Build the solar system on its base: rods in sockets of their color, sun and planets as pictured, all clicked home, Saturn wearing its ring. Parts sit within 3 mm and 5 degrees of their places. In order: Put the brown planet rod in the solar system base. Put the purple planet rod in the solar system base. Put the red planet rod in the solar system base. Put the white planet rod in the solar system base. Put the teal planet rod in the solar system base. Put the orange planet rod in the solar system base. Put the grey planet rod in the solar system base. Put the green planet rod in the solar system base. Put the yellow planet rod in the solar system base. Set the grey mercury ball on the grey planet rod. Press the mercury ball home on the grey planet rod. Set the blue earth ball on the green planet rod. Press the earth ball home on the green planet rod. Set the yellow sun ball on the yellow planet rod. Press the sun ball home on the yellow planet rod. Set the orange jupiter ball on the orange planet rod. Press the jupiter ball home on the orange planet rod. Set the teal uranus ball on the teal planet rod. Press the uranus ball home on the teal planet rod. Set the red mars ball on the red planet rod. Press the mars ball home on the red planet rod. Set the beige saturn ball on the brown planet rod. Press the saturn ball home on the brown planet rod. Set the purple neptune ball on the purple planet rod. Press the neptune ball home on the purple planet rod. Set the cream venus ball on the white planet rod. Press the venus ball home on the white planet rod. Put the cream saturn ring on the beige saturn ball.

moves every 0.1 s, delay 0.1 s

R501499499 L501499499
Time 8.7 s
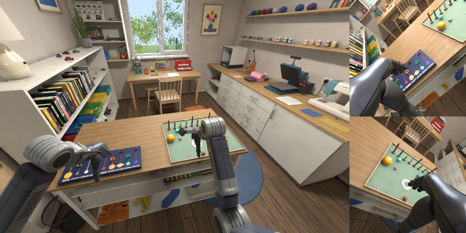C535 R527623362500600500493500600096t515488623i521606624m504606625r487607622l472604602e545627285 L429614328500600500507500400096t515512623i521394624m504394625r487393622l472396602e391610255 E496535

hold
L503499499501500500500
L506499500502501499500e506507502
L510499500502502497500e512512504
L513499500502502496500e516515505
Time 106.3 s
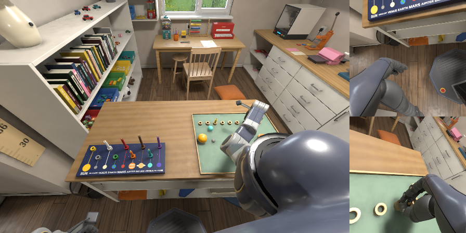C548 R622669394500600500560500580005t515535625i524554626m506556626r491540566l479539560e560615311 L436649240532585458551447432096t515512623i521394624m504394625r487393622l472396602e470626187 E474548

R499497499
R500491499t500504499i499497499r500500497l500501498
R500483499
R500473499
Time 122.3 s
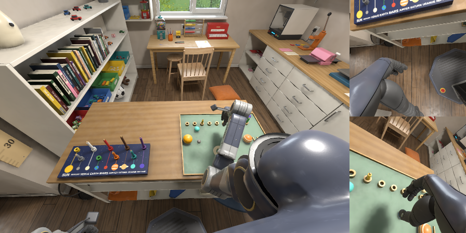C548 R579646374501600498531502595027t514526625i523568625m507568626r490541565l479539560e540629291 L435648242531585457550447431096t515512623i521394624m504394625r487393622l472396602e469625189 E474548

R548503519501511500500
R548503519501511500500
R549503519501511499500
R549503520501511499500
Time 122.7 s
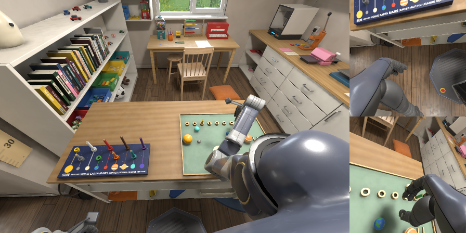C548 R601648383500600498546502589027t514526625i523568625m507568626r490541565l479539560e547622304 L435648242531585457550447431096t515512623i521394624m504394625r487393622l472396602e469625189 E474548

R547503520501510500500
R545506519501510500500
R541510516501509499500
R526514510501506499500
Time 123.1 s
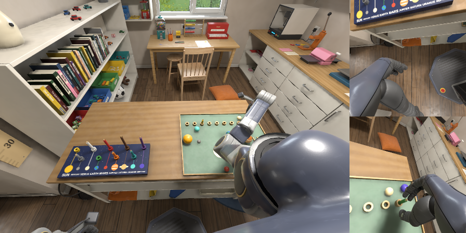C548 R622651392499600499559502581027t514526625i523568625m507568626r490541565l479539560e558612315 L435648242531585457550447431096t515512623i521394624m504394625r487393622l472396602e469625189 E474548

R510515504
R501509501
R499502499501500499500
hold
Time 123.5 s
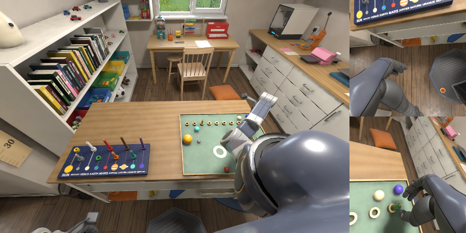C548 R626657393499600499562501579027t514526625i523568625m507568626r490541565l479539560e560612314 L435648241531585457550447431096t515512623i521394624m504394625r487393622l472396602e469625188 E474548

hold
hold
R499499499
R498499499
R497499498
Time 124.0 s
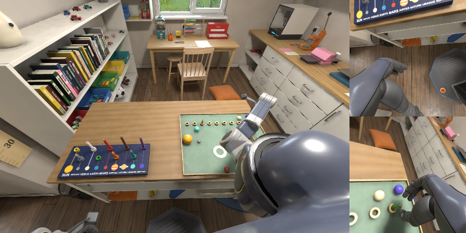C548 R626657393500600500562500579027t514526625i523568625m507568626r490541565l479539560e560612314 L435648241531585457550447431096t515512623i521394624m504394625r487393622l472396602e469625188 E474548

hold
hold
hold
R501504499
R501511498
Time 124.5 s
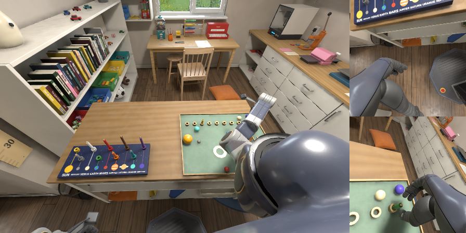C548 R626657394500600500562500579027t514526625i523568625m507568626r490541565l479539560e560612315 L435648242531585457550447431096t515512623i521394624m504394625r487393622l472396602e469625189 E474548

R500515498
R500517498
R500515499
R499512499
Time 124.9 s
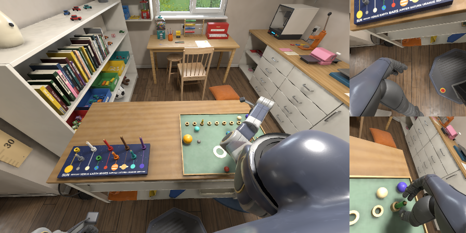C548 R626664393500600500562500579027t514526625i523568625m507568626r490541565l479539560e560612314 L435648242531585457550447431096t515512623i521394624m504394625r487393622l472396602e469625189 E474548

R499506499
hold
hold
Rt501506500i500496500m500495500
Rt501507500i500495500m500494500
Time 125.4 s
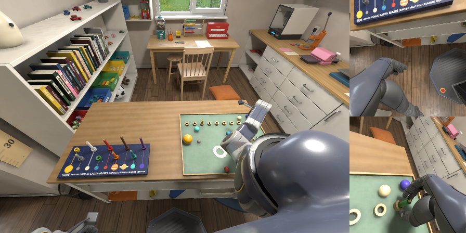C548 R626667393500600500562500579027t514526625i523567625m507568626r490541565l479539560e560613313 L435648242531585457550447431096t515512623i521394624m504394625r487393622l472396602e469625189 E474548

Ri500495500m500494500
Rt500506500i500495500m500494500
Rt500505500i500495500m500494500
Rt500505500i500495500m500494500
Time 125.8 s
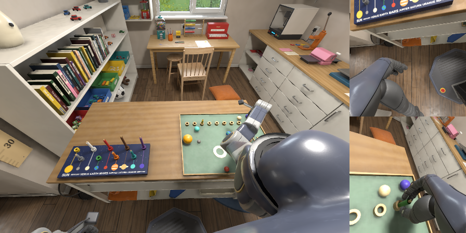C548 R626667393500600500562500579011t515534625i523561626m507560626r490541565l479539560e560613313 L435648242531585457550447431096t515512623i521394624m504394625r487393622l472396602e469625189 E474548

Rt500506500i500495500m500493500
Rt500501499i500494500m500498499
Rt500504498i500498499m499497498
Rt500507498m499497498r500500499l500500498
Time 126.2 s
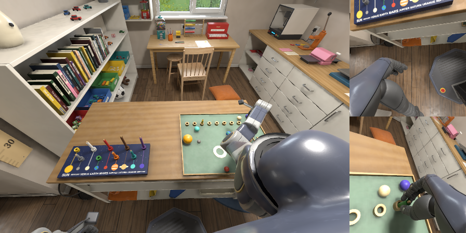C548 R626667393500600500562500579006t515535625i524556626m507556626r490541565l479539560e560613313 L435648242531585457550447431096t515512623i521394624m504394625r487393622l472396602e469625189 E474548

R500498498t500508498r500500497l500500497
R500491498
R500483499t500505499i499497499r500500497l500501498
R499473499
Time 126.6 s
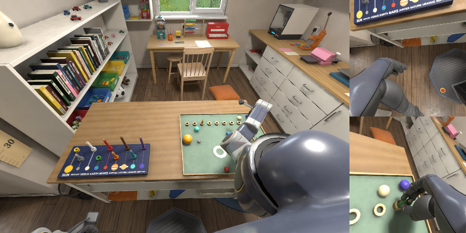C548 R626665393500600500562500579004t515538625i524558626m506555626r490541563l479539557e560613314 L435648242531585457550447431096t515512623i521394624m504394625r487393622l472396602e468625189 E474548

R499467499
R499470499i499496499r500501499l501500499
R500478499500501500500
R500488499
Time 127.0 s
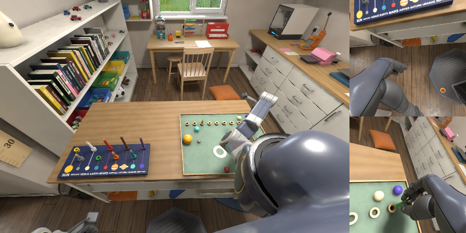C548 R626652393500600500562500578004t515538625i524558626m506555626r490541561l479540556e559611315 L435648242531585457550447431096t515512623i521394624m504394625r487393622l472396602e469625189 E474548

R500496499500500500500
hold
hold
R498490498
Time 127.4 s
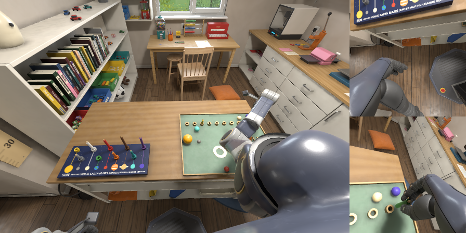C548 R626651393500600500562500578004t515538625i524558626m506555626r490541561l479540556e559611315 L435648242531585457550447431096t515512623i521394624m504394625r487393622l472396602e469625189 E474548

R493483496500499500500
R478482490500495500500
R463486483500491500500
R455491479500490500500
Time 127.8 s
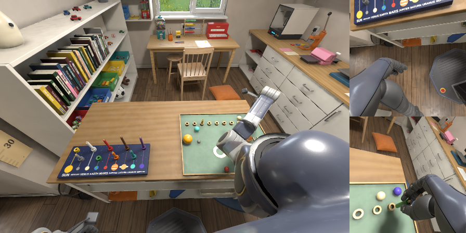C548 R617645389500600500556500583004t515538625i524558626m506555626r490541561l479540556e554616312 L435648241531585457550447431096t515512623i521394624m504394625r487393622l472396602e469625188 E474548

R452495478500489500500
R451497478499489501500
R451497478499489501500
R451497478499489500500
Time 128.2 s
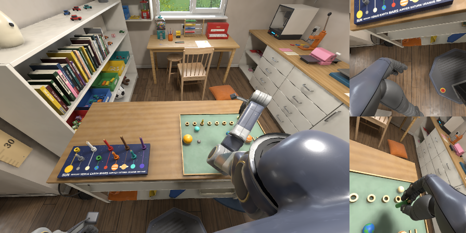C548 R596642381500600500542500591004t515538625i524558626m506555626r490541561l479540556e545625301 L435648242531585457550447431096t515512623i521394624m504394625r487393622l472396602e469625189 E474548

R451497478499489500500
R451497478500489501500
R451497478500489501500
R451497479499489501500
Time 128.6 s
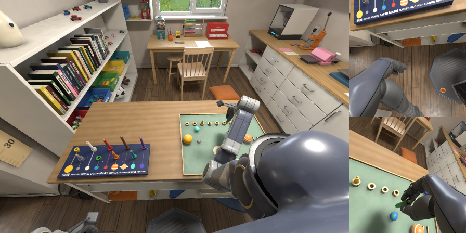C548 R574641371501600500527500596004t515538625i524558626m506555626r490541561l479540555e540630288 L435648242531585457550447431096t515512623i521394624m504394625r487393622l472396602e469625189 E474548

R451497479499488501500
R451497479499488501500
R451496480499489501500
R451496480500489500500
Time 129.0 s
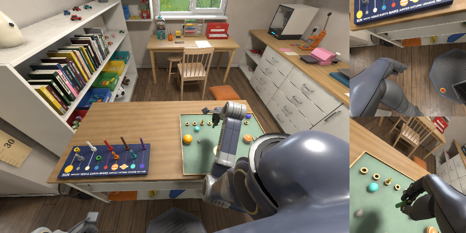C548 R552640363500600499509501600004t515538625i524558626m506555626r490541561l479540555e538633277 L435648242531585457550447431096t515512623i521394624m504394625r487393622l472396602e469625189 E474548

R451497481500489500500
R451497482499489501500
R451497483499489501500
R451497483500489500500
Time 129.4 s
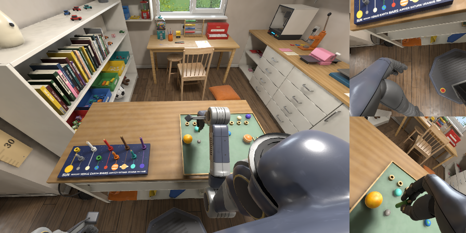C548 R530638355501600499492501600004t515538625i524558626m506555626r490541561l479540555e539634270 L435648242531585457550447431096t515512623i521394624m504394625r487393622l472396602e469625189 E474548

R450496484500489500500
R450496485499489501500
R450496485499489501500
R450496486500489500500
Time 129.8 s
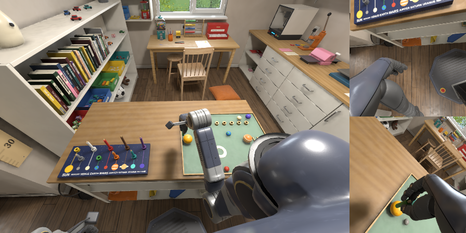C548 R507637349501600498475502597004t515538625i524558626m506555626r490541561l479540555e538634270 L435648242531585457550447431096t515512623i521394624m504394625r487393622l472396602e469625189 E474548

R450497486500489500500
R450497487500490501500
R450496488500490501500
R449496488500489501500
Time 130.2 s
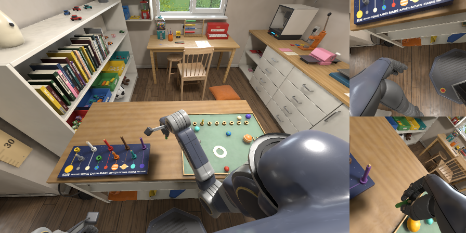C548 R484636344501600498460502592004t515538625i524558626m506555626r490541561l479540555e534633276 L435648242531585457550447431096t515512623i521394624m504394625r487393622l472396602e469625189 E474548

R449496488500489501500
R449496489500489500500
R450496490500489500500
R450496491500489501500e475491513
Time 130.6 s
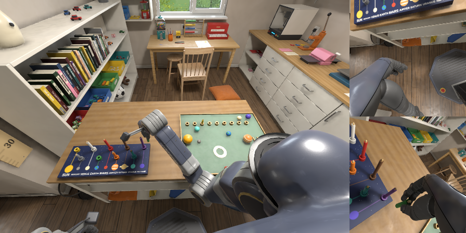C548 R461634339502600498445502583004t515538625i524558626m506555626r490541561l479540555e525630283 L435648242531585457549447431096t515512623i521394624m504394625r487393622l472396602e469625189 E474548

R449496491500489501500
R449497491500489501500
R449496491500489501500
R450496491500489501500
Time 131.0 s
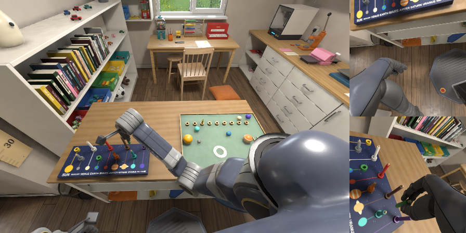C548 R438633335502600498431503572004t515538625i524558626m506555626r490541561l479540555e513624289 L435647242531585457550447431096t515512623i521394624m504394625r487393622l472396602e469625189 E474548

R450496492500490501500
R449496491500490501500
R449497491500489501500
R450501492500489501500
